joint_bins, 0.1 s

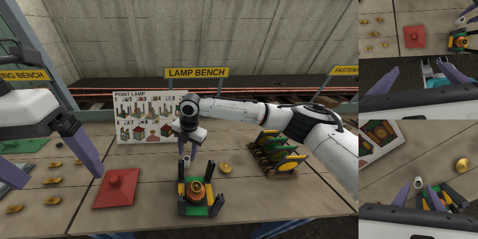R joints 84 27 -88 92 84 -89 108, 480 -97 91, 0 0 -100, -68 -74 0, 50. L joints 123 53 -86 123 124 -103 75, 310 199 315, 0 0 -100, 0 -100 0, 128. Torso joints 381. Base. Head -9 37. Camera 156 -13 543, 79 -12 -61, -15 -99 0

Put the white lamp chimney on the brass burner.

126 128 127 127 126 130 128 99 128 128 128 128 128 128 128 255 128 128 128 128 128 128
